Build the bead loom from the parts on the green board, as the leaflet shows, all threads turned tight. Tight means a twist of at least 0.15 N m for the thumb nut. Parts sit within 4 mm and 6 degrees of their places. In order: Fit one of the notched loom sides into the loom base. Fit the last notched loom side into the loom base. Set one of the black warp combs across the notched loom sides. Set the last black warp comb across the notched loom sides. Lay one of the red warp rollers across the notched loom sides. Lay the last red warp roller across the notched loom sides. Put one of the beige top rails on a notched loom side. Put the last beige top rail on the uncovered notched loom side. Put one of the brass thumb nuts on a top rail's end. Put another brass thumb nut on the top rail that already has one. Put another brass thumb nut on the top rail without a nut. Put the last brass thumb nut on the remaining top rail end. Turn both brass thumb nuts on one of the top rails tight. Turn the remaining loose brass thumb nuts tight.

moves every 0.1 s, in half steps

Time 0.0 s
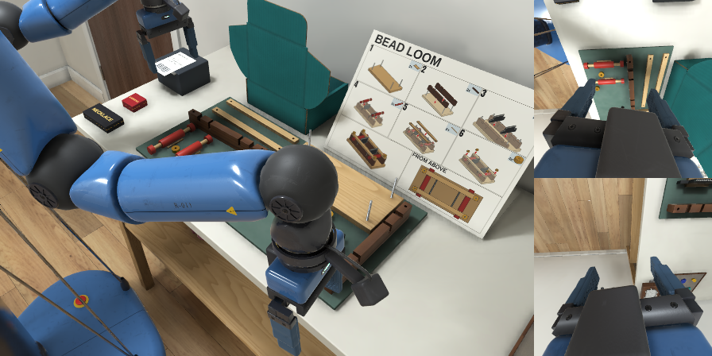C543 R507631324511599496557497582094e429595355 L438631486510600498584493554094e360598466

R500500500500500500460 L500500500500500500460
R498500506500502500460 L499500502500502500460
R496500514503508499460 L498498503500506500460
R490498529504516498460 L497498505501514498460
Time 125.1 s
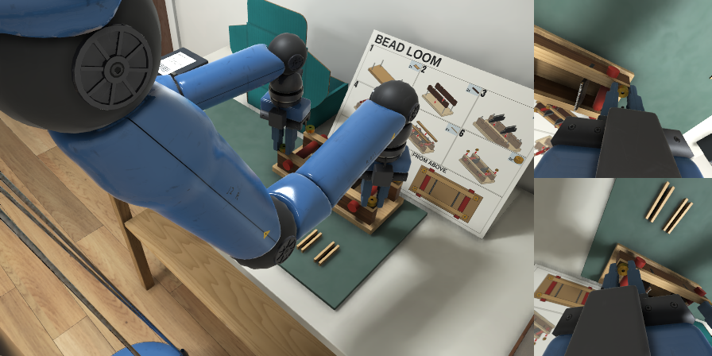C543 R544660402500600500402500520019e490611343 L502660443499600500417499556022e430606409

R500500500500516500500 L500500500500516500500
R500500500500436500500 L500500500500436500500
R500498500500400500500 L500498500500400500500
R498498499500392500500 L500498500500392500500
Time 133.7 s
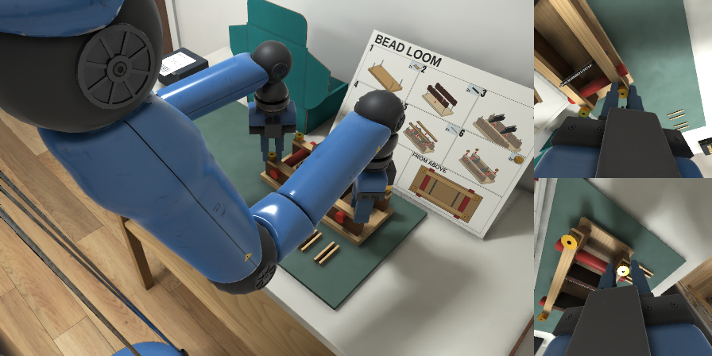C543 R537660394500600500500500400030e484614336 L495660436500600500400500494019e422611404

hold
L500500500
hold
R502492501 L500492500
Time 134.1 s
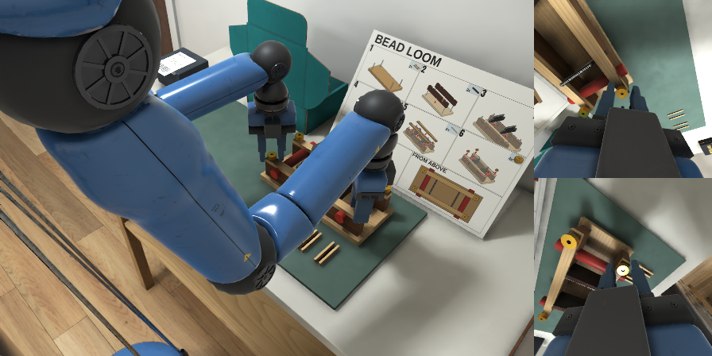C543 R537660394500600500500500400030e484615336 L495660436500600500400500494030e422611404

R502480501500498500500 L500480500
R506474506500494500500 L502474504499496502503
R511476512500488500500 L507476507499490502500
R520480521500480500500 L514482514500480500500
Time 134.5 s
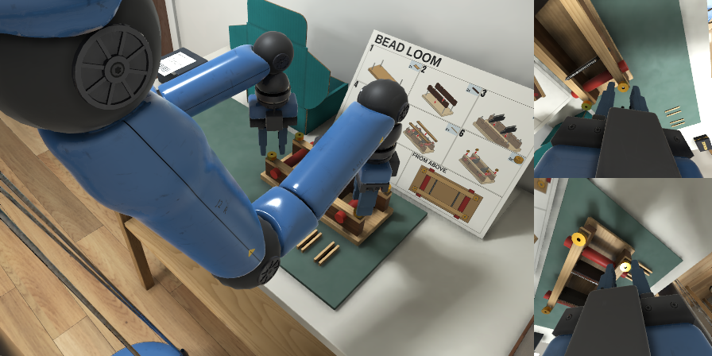C543 R538655396500600500504500400030e486613338 L495656436499600500400499491033e424610405

R529486529500472500500 L520488521500472500500
R534488535500466500500 L522492524500468500500
R536488536500464500500 L525492527500466500500
R536490536500466500500 L527492525500466500500
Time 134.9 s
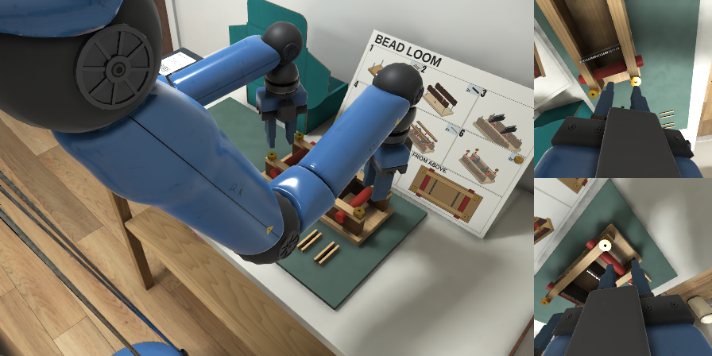C543 R545653403500600500528500404030e492609345 L500654442499600499405499468033e429606409

R534490535500466500500 L525492524500464500500
R529494529500470500500 L524492526502464501500
R522504522503478499500 L524492526503466499500
R513516513503488499500 L523492523501466498500
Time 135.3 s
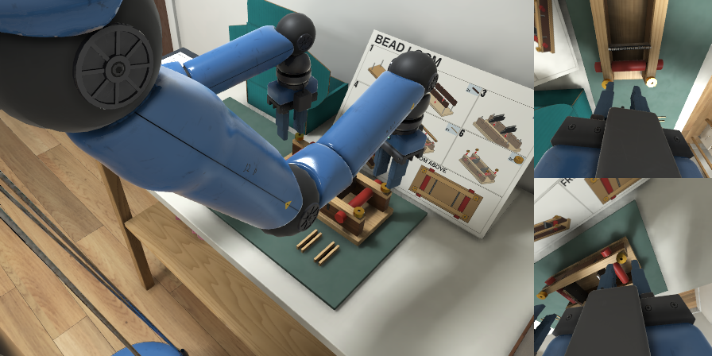C543 R551652409500600500547500412030e498604351 L505652446499600500416499446033e435602412

R506522506500494500500 L523492523500466500500
R500518500 L520498521500472500500
L514508514500480500500
L509516508500488500500
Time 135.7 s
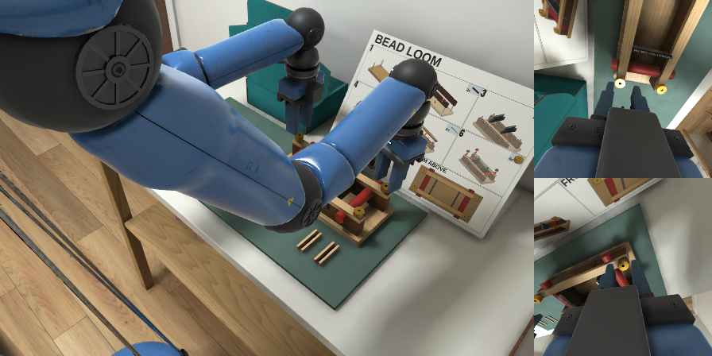C543 R553656410499600500551500414030e499603352 L510652451499600500431499427033e439597416

L502520504
L500518500501498498500
hold
L498502499
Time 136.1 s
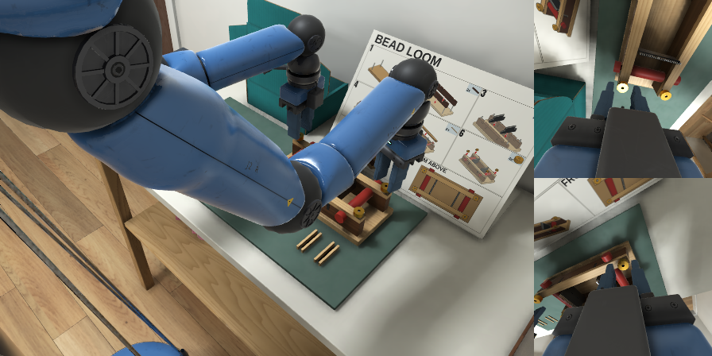C543 R552656410500600500551500414030e499603352 L511656452499600500433500425033e440597416

hold
L500500500
hold
hold
R500500500
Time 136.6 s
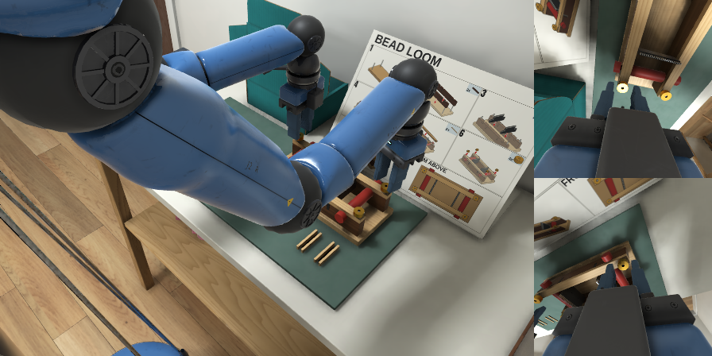C543 R552656410499600500551500414030e499604352 L511656452500600500433500426033e440597416

R500506500 L500506500
R500514500 L500512500
R500518500499500497500 L500516500
R500516500 L502514501501494498500
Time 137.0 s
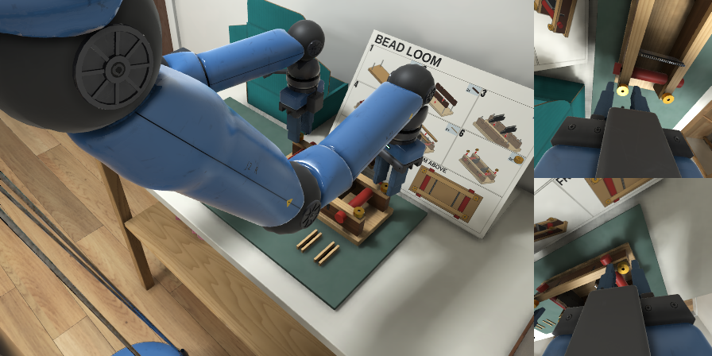C543 R553659410500600500551500414030e498604352 L511659452500600500434500425033e440597416

R500510500 L500508500501456498500
R500502500 L498502499500414500500
L500500500500396500500
L500500500501392498500
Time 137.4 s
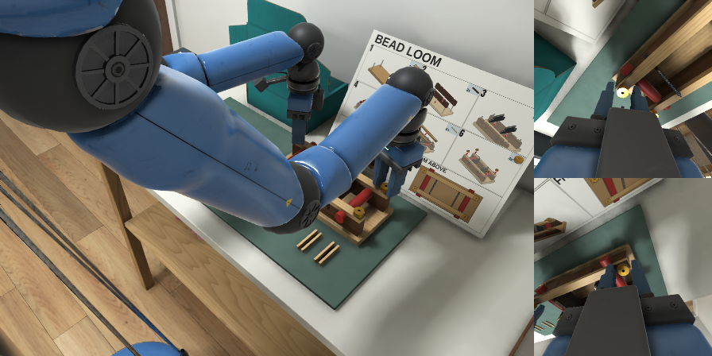C543 R553659410501600500551499414030e498604352 L511660452500600500491500400033e440597416

L500500500501392498500
L500498500500392500500
L500498500500392500500
L500500500500392500500
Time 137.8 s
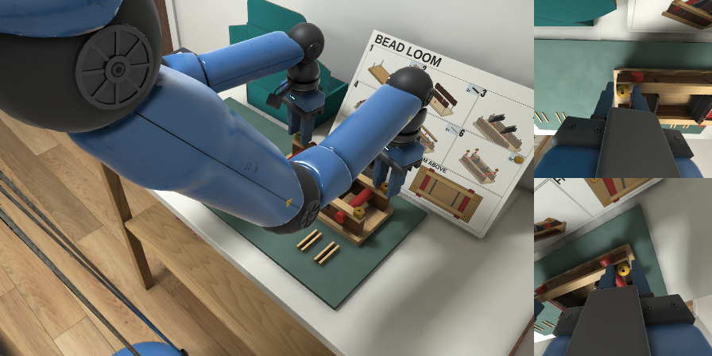C543 R553660410501600500551499414030e498604352 L511660452500600501567501425033e440597416

L500500500500392500500
L500498500501400498500
L498498499501438498500
L498500499500478500500
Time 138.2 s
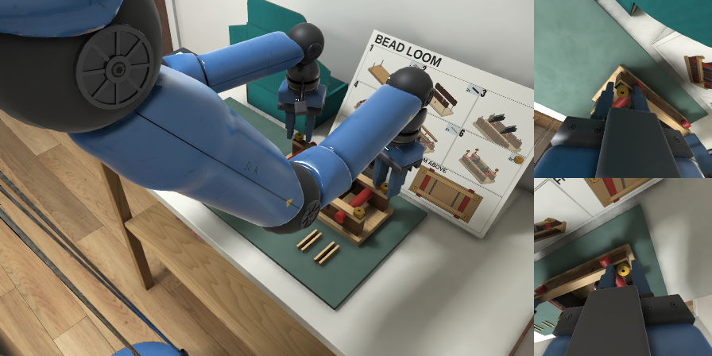C543 R553660410501600500551499414030e498604352 L511659452500600501597500474033e439597416

hold
R500500500500500500470 L500500500500500500467
hold
hold
L500498500
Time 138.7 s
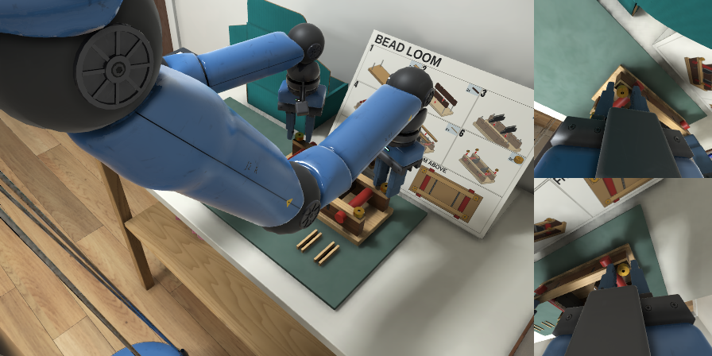C543 R553660410501600500551499414021e498604352 L511660452500600501597501475024e440597416

hold
hold
hold
hold
R498498499500536500500 L500498500500546500500
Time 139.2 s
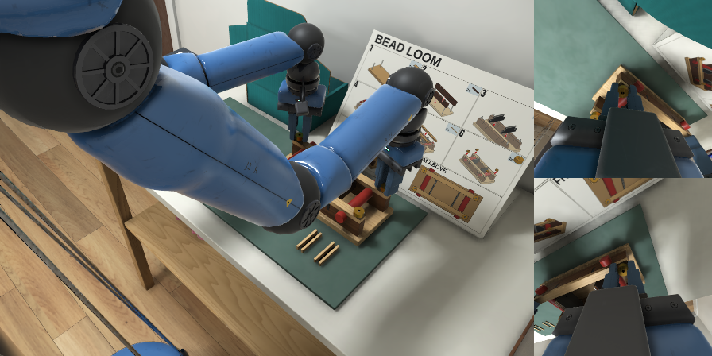C543 R553660410501600500547499412019e498604352 L511660452500600501596501470018e440597416

R498498499500572500500 L500498500500590500500
R498498499500584500500 L500498500500604500500
R498498499500584500500 L500498500500604500500
R498498499500584500500 L500498500499604502500
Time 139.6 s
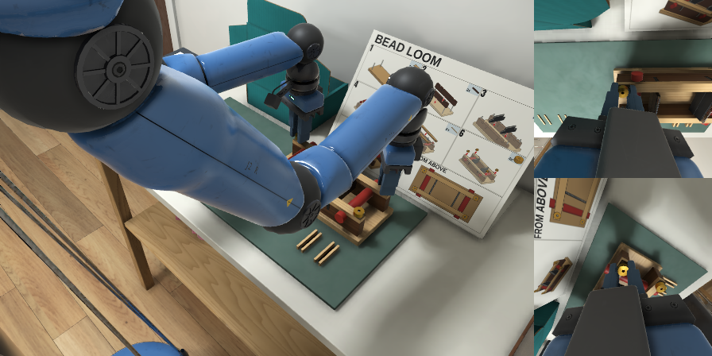C543 R553660410500600500486500401019e498604352 L511660452500600501547501412018e439597416

R500498500500584500500 L500498500499606502500
R499498502500586500500 L500498500500606500500
R500498500501586498500 L500498500500606500500
R500498500501584498500 L500498500500606500500
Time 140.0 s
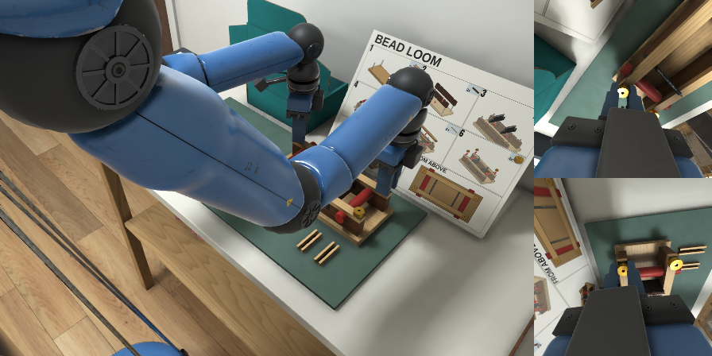C543 R553660410500600500429500429019e498604352 L511660452500600500469500405018e440597416

R500498500500584500500 L500498500500604500500
R499498502500586500500 L500498500500604500500
R499498502501586498500 L500498500500606500500
R499498502501584498500 L500498500502606501500
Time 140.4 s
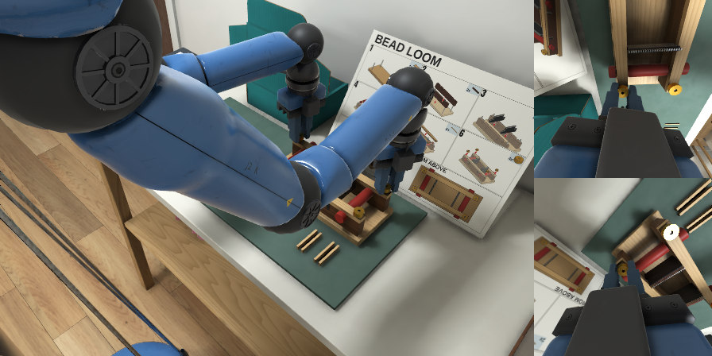C543 R553660410500600499401500486019e498604352 L511660452500600500410500456018e439597416

R500498500500584500510 L500498500502606501510
R500498500501586498500 L500498500500606500500
R500498500501572498500 L500498500500590500500
R500500500500502500500 L500498500500520500500
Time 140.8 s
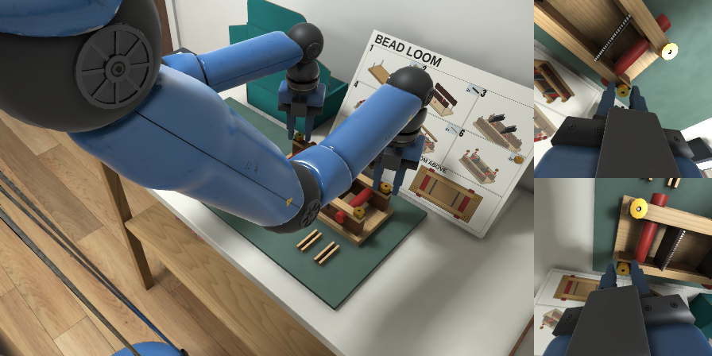C543 R553659411500600500407500538029e498604352 L511659452500600501402500521028e439597416

R498500499500430500500 L500500500500444500500
R498500499500398500500 L500500500500408500500
R498500499499392502500 L498500499500402500500
R500498500499392502500 L498500499500402500500
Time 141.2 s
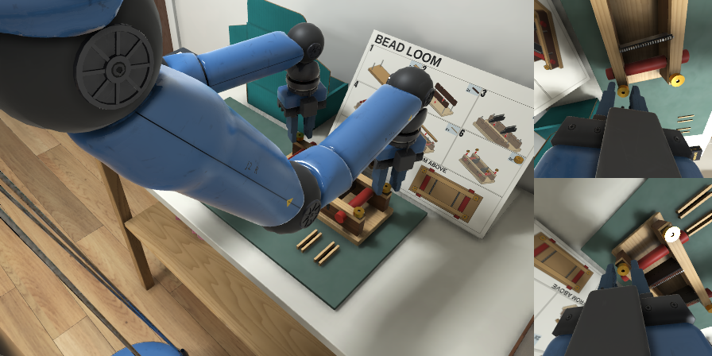C543 R553660410500600499407500464029e498604352 L511660452500600501410500456028e440597416

R500498500500392500500 L498500499500402500500
R500500500500392500500 L500500500500402500500
R500500500500392500500 L500500500500402500500
R500500500500392500500 L500498500501400498500
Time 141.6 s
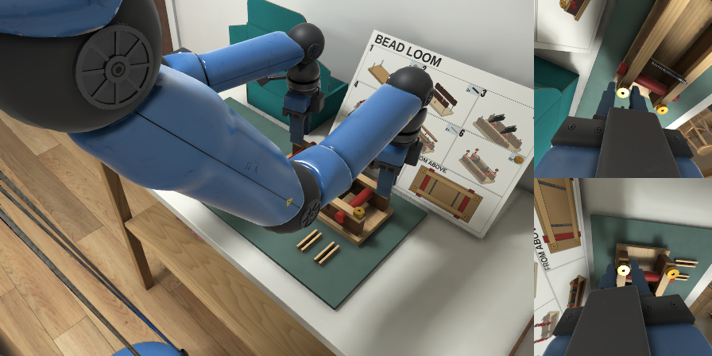C543 R553660411501600500463500407029e498604352 L511660452500600501464501407028e440597416

R498500499500392500500 L498498499501400498500
R498498499499392502500 L498500499500402500500
R500498500499392502500 L500500500498402499500
R500500500500392500500 L500498500498402499500
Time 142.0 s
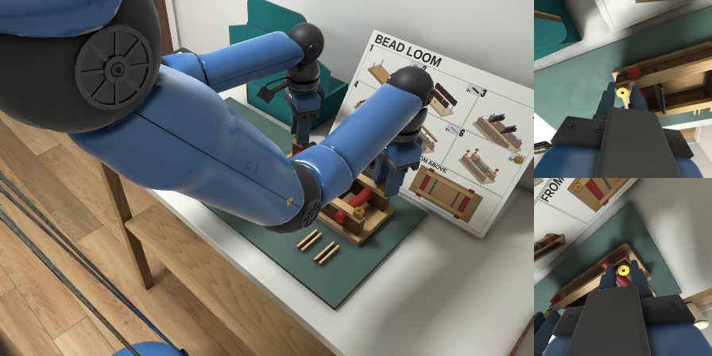C543 R553659411500600500543500410029e498603352 L511660452500600500538500407028e440597416

R500500500500392500500 L500500500500402500500
R500500500500390500500 L500500500500402500500
R500498500500392500500 L500498500501402498500
R498500499500392500500 L500498500501402498500
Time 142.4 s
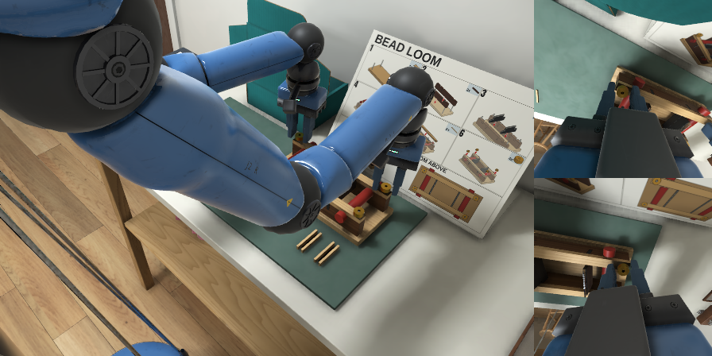C543 R553660411500600500595500470029e498604352 L511660452500600501590500457028e440597416

R498500499500392500500 L498500499500402500500
R500498500498392499500 L498500499500402500500
R500498500498392499500 L500500500500402500500
R500500500499392502500 L500500500501402498500
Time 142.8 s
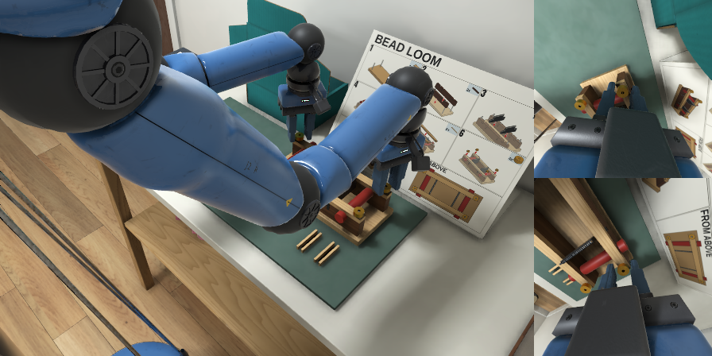C543 R553660411501600500587500549029e498604352 L511660452500600501595500530028e440597416

R500500500499392502500 L500498500501402498500
R500498500500392500500 L498498499498402499500
R498498499500390500500 L500498500498402499500
R498500499500390500500 L500500500500402500500
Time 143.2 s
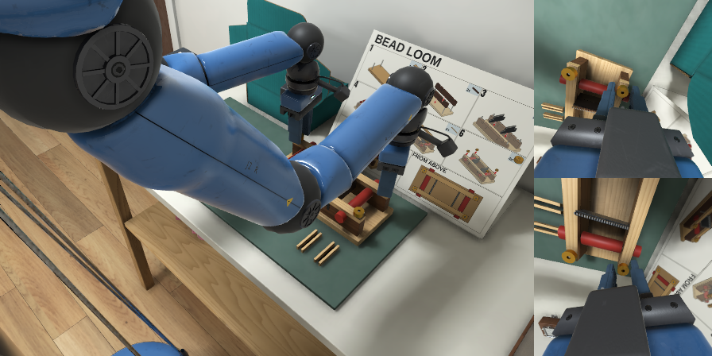C543 R553659411500600499523500597029e498604352 L511660452500600500550500587028e440597416

R500500500500392500471 L500500500500402500472
R500500500500392500500 L500500500501402498500
R500498500500400500500 L500500500501408498500
R498498499500438500500 L498500499500442500500
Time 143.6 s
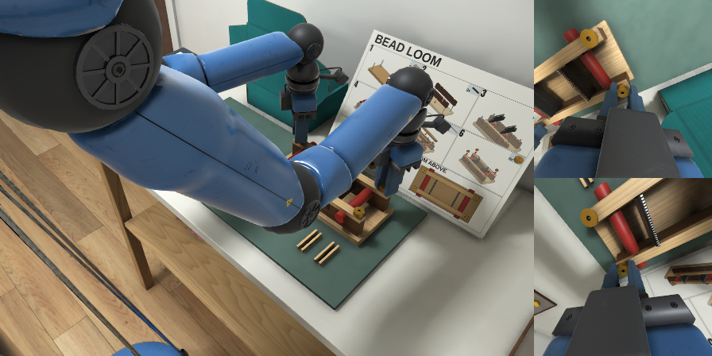C543 R553660410500600500455501589020e498604352 L511660452500600501489499599022e439597416

R500498500500478500500
L500498500
hold
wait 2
R500498500500546500500 L500498500500542500500
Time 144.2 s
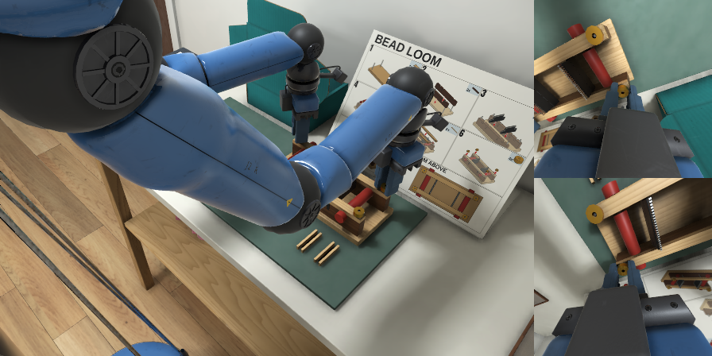C543 R553660410500600500447501585019e498604352 L511660452500600500480500598019e440597416

R500498500500592500500 L500498500500582500500
R500498500500606500500 L500498500500596500500
R500498500500608500500 L500498500500598500500
R500498500501608498500 L500498500502598501500
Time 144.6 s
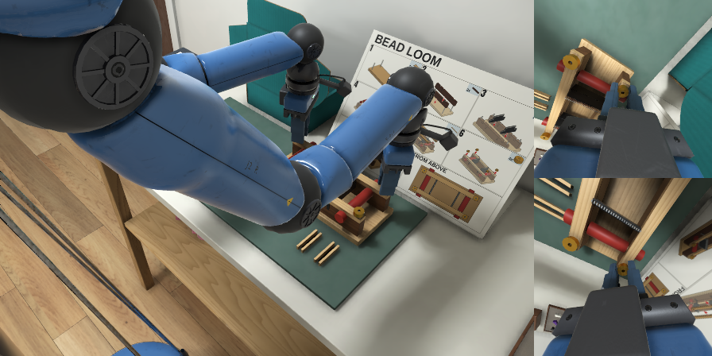C543 R553660410500600500518500598019e498604352 L511660452500600500546500589019e440597416

R500500500501608498500 L500498500502598501500
R500498500500608500500 L500498500500598500500
R500498500500608500500 L500498500500598500500
R500498500501608498500 L499498502500600500500
